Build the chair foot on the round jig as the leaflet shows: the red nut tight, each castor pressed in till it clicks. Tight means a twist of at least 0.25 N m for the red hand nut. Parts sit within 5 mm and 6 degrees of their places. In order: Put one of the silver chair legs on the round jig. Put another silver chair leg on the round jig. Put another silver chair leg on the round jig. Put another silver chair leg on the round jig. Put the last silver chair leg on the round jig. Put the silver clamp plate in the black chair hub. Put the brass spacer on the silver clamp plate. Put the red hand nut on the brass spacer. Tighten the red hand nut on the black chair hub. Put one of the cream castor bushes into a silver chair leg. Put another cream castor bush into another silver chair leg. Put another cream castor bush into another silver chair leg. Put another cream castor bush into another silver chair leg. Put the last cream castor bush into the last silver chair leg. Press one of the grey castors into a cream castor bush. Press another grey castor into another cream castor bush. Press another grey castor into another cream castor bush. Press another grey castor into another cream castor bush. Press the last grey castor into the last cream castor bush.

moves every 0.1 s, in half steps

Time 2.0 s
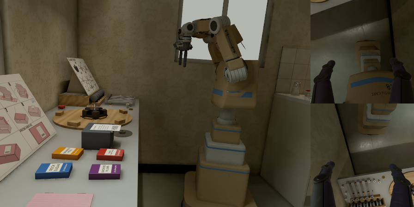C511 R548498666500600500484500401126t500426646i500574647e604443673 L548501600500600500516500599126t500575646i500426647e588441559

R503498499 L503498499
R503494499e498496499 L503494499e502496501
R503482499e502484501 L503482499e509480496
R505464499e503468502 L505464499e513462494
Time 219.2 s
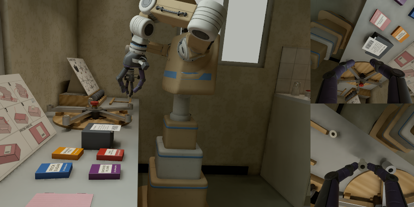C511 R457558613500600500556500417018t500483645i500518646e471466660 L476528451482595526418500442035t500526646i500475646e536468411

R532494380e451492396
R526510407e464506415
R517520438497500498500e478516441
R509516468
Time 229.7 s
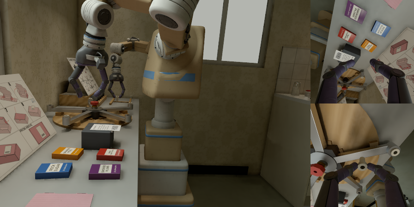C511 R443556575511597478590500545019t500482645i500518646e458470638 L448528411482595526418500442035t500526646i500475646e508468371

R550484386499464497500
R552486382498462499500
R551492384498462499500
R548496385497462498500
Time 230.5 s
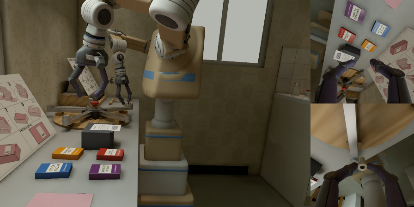C511 R463556526523597488553498585019t500482645i500518646e433466586 L448528411482595526418500442035t500526646i500475646e509468371

R535524423497476501500
R522526450497484501500
R511518476497490501500
Rt500507498i500491497
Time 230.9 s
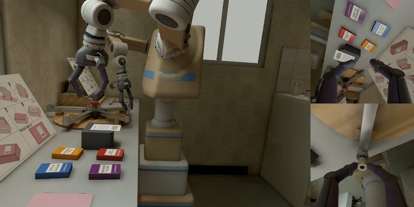C511 R467560516524597490543499590019t500482645i500518646e433470570 L448528411482595526418500442035t500526646i500475646e508468371

Rt500504499i500495499
Rt500503499i500496499
hold
hold
hold
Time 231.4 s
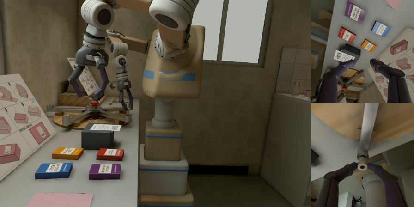C511 R467560516524597489543499590020t500482646i500518647e433470571 L448528411482595526418500442035t500526646i500475646e509468371

R500498504
hold
hold
hold
R503502502503500499500
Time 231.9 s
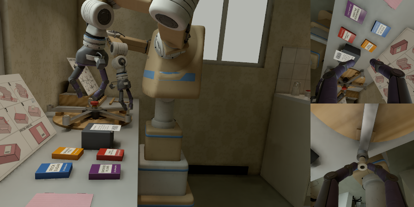C511 R467560517524597489543499590020t500482646i500518647e433470571 L448528411482595526418500442035t500526646i500475646e509468371

R503504502504500498500
R502502501
hold
hold
R503500502
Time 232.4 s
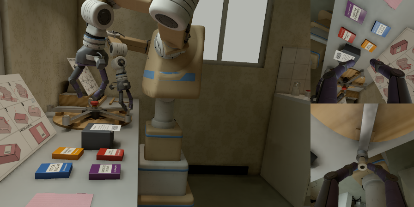C511 R467561517525596491543497590020t500482646i500518647e433471570 L448528411482595526418500442035t500526646i500475646e509468371

R503502502
R502506501
R501510503
R501508503
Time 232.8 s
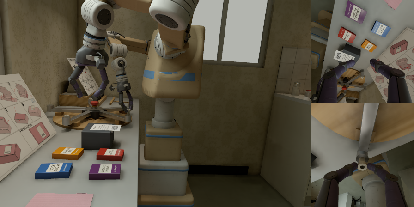C511 R467563517525596491543497590020t500482646i500518647e433472570 L448528411482595526418500442035t500526646i500475646e509468371

hold
hold
hold
R503514502
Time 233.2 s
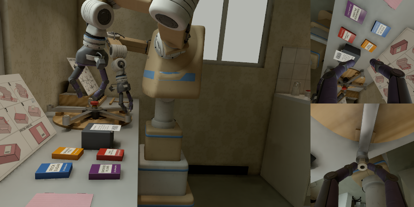C511 R467563517525596491543497590020t500482646i500518647e433473570 L448528411482595526418500442035t500526646i500475646e509468371

R503528502t500502499i500496498
R501522503t500501500i500499500
R501506503500500500500t500499500i500501500
Rt500496500i500503500
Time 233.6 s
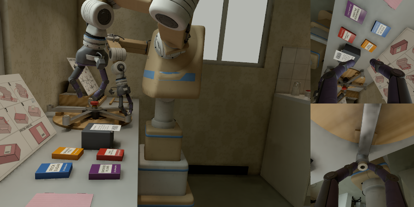C511 R467567517525596491543497590021t500482646i500520647e433476569 L448528411482595526418500442035t500526646i500475646e509468371

Rt500494500i500505500
Rt500492501i500506500
Rt500493501i500504500
Rt500497500
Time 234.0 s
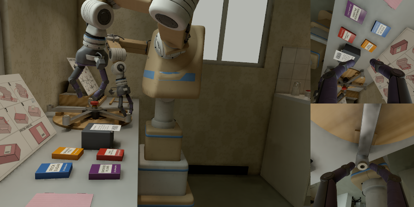C511 R467568517525596491543497590035t500474646i500525647e433476569 L448528411482595526418500442035t500526646i500475646e509468371

hold
Rt500501500
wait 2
R493476517504508500500
R484456537508518502500
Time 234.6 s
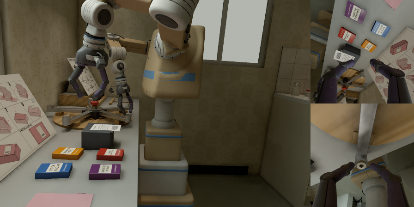C511 R466565519524597492547495588036t500474646i500526647e433475570 L448528411482595526418500442035t500526646i500475646e509468371

R467458569512534503500
R453474598519548504500
R446484614520556505500
R447486617521558507500e511474594
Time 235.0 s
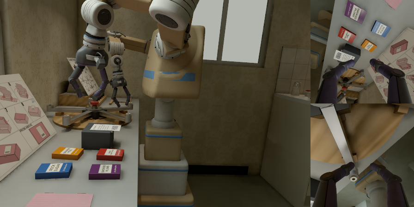C511 R456560539519598496574488566036t500474646i500526647e433468587 L448528411482595526418500443035t500526646i500475646e509468371

R451490617521556507500e516476592
R452492620521558507500e522480594
R456492620518558508500
R461494620517558510500
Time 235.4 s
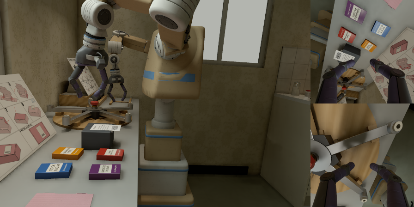C511 R445558564513599502595487527036t500474646i500526647e438465607 L448528411482595526418500442035t500526646i500475646e509469371

R463496621516558512500
R464496622515556513500
R468496627515558513500e553494577
R471496626515560513500e554488563
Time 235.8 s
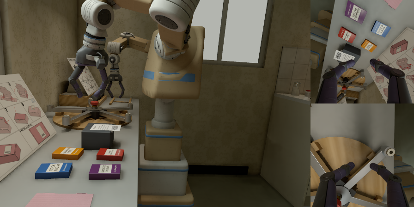C511 R438558589507599508599494485036t500474646i500526647e448464626 L448528411482595526418500442035t500526646i500475646e509469371

R476498627514560515500e558492563
R477498628513560517500e563506564
R482498628512558519500e566516561
R486498628511560520500
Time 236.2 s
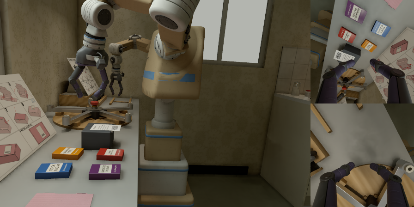C511 R433558616500599514583508444036t500474646i500526647e462465640 L448528411482595526418500442035t500526646i500475646e509469371

R489498627511560520500
R493500629510560519500
R494500630509558521500
R499500631508558523500
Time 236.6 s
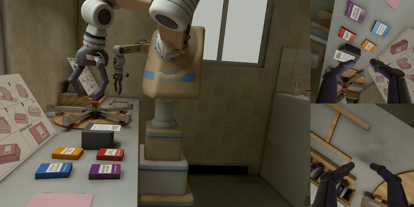C511 R431558643494598520549521416036t500474646i500526647e478472650 L448528411482595526418500442035t500526646i500475646e509469371

R503502631507558525500
R505502628507558525500
R511502626507558525500
R513502630506558526500
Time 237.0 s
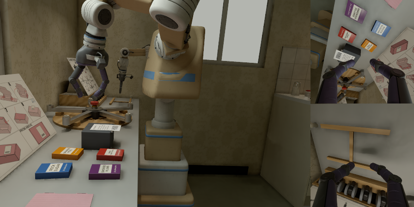C511 R433559670488596526506527404036t500474646i500526647e491481655 L448528411482595526418500443035t500526646i500475646e509468371

R518502630505558528500
R521502628502556529500
R525504630502556529500
R527506626502554529500
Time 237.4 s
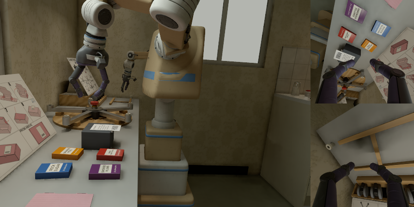C511 R437561696481593532463523410036t500474646i500526647e499486656 L449527411482595526418500442035t500526646i500475646e509468371

R529508625501554531500
R532510625500554532500
R536514622498552531500
R534516614499548530500
